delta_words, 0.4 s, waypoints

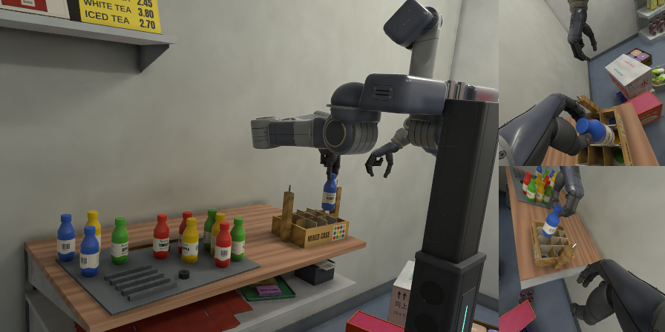R 559 315 1702, 0 100 0, -99 0 16, 38, tips 15 21 124, 24 73 125, 7 73 125, -9 40 66, -21 39 60. L 333 308 1555, 0 100 -1, -48 -1 -88, 23, tips 15 -28 124, 24 -66 125, 6 -65 125, -10 -43 56, -22 -42 51. Base. Camera 564, 1 19 98, 100 -8 0

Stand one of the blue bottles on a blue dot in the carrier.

R right 0 open 1t500500500i500499500m500499500r500500499l500500499 L right 49 down 22 away 40 tipaway 1 cw 9 close 15t501487497i499508498m500506498r500500500l501501501 B500500500
